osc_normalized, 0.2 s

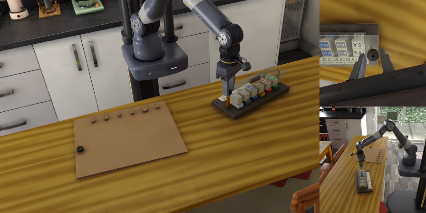R 566 177 109, 0 0 -100, 53 -85 0, 32. Base. Camera 1523 -341 823, -79 20 -58, 30 95 -9

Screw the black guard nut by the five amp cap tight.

[-0.005, -0.003, 0.001, -0.013, -0.003, 0.654, 0.42, 0.000, 0.000, 0.000]
